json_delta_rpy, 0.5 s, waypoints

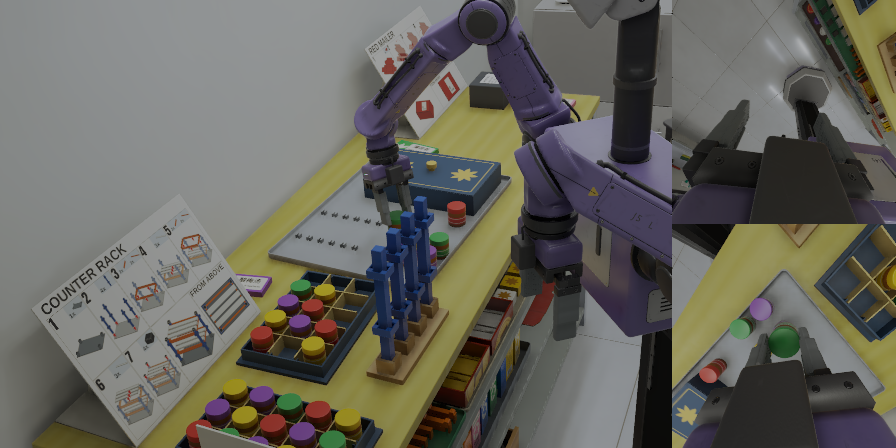R 360 -389 133, -7 24 -97, 97 25 -1, 41. L 332 301 348, 0 0 -100, -1 -100 0, 94. Base. Camera 739 1169 1035, -14 -86 -49, -97 21 -11

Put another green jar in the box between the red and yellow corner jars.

{"right": {"position": {"x": 165.2, "y": 137.6, "z": -1.4}, "rotation": {"roll": 0.4, "pitch": -0.3, "yaw": -3.9}, "grip": 0.34}, "left": {"position": {"x": 0.2, "y": 0.6, "z": -0.3}, "rotation": {"roll": -0.1, "pitch": 0.0, "yaw": 0.0}}}
